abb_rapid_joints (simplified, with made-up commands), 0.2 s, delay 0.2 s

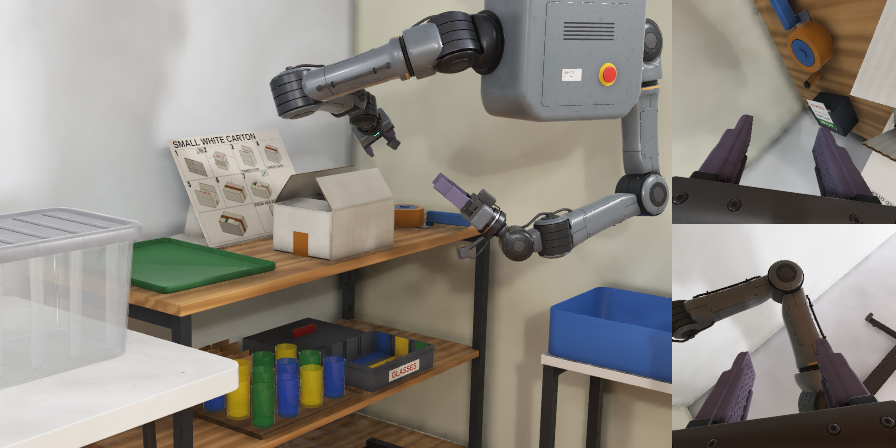R joints -8 7 -93 88 33 49 -3, 91 225 229, 42 67 61, -85 53 0, 60. L joints 60 52 -76 110 -21 -18 118, 587 81 257, 62 -62 -48, 30 75 -59, 60. Torso joints 562. Base. Camera -1726 1465 551, 86 -47 -19, -48 -88 1
T_ROB_R: MoveAbsJ [-8.1,7.0,-93.0,88.5,33.2,48.9,-3.3], v10, fine, tool0;
T_ROB_R: g_MoveTo 60.5;
T_ROB_L: MoveAbsJ [59.8,51.7,-76.0,109.8,-20.7,-18.3,118.0], v10, fine, tool0;
T_ROB_L: g_MoveTo 60.0;
Set_torso [562.4];
Set_base [0.0,0.0,0.0];

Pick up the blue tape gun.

T_ROB_R: MoveAbsJ [-8.1,6.8,-93.0,88.3,33.2,48.9,-3.3], v300, fine, tool0;
T_ROB_L: MoveAbsJ [59.9,51.9,-76.0,109.9,-20.8,-18.2,118.0], v300, fine, tool0;
Set_base [28.9,-110.6,0.3];
